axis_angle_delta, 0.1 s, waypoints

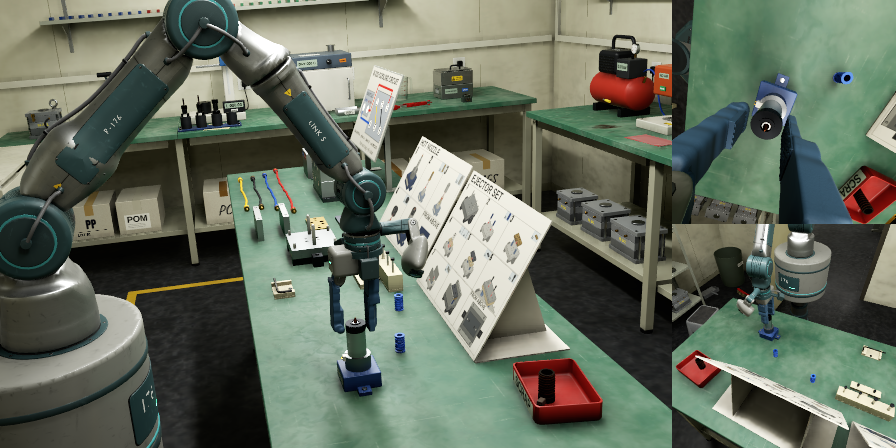R 544 124 114, -1 -1 -100, 98 18 -1, 44. Base. Camera 475 -1077 684, 2 95 -30, 100 -4 -7

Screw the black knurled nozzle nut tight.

position: -1.4 1.6 0.0; rotation: 0.01 0.01 1.00 56.8
base: 0.0 0.0 0.0
